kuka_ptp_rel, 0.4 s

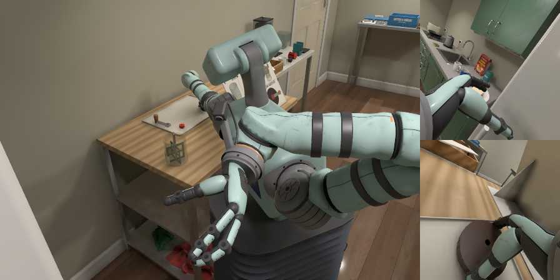R joints -13 63 83 34 33 -121 148, -101 -823 20, -4 -16 -99, -96 27 0, 81, tips 13 -17 100, 18 93 102, 4 92 104. L joints 58 147 -6 140 -127 91 -33, 392 363 470, 96 4 -27, 5 -100 5, 81, tips 13 10 103, 18 -89 104, 3 -89 105. Torso joints 180. Base. Camera 456 650 779, -30 -80 -53, -93 37 -4

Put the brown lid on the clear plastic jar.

R: PTP_REL {A1 -0.20, A2 -0.03, A3 2.01, A4 2.65, A5 0.50, A6 -3.71, A7 0.63}
R: SET_thumb({thumb_x 0.2, thumb_y 1.8, thumb_z 0.1})
R: SET_index({index_x -0.7, index_y -3.8, index_z 1.8})
R: SET_middle({middle_x 0.0, middle_y -2.7, middle_z 1.1})
L: PTP_REL {A1 0.14, A2 -0.04, A3 -0.20, A4 -0.01, A5 -0.04, A6 -0.06, A7 -0.05}
